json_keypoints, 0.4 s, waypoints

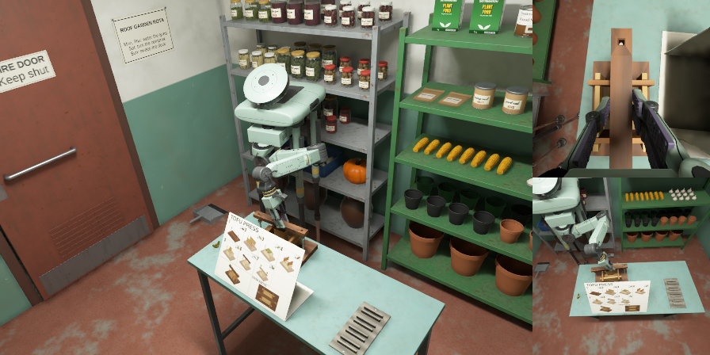R 623 309 975, 5 36 -93, 99 -13 0, 33. Base. Camera 1846 1038 2105, -71 -46 -53, -49 87 -10
{"arm": {"points": [617.7, 266.0, 1087.1, 596.9, 312.8, 975.4, 649.7, 305.8, 975.3]}, "base": [0.0, 0.0, 0.000]}

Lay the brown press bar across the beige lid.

{"arm": {"points": [617.3, 266.3, 1063.0, 613.4, 310.9, 951.2, 633.2, 308.2, 951.2]}, "base": [-0.1, -0.2, 0.000]}
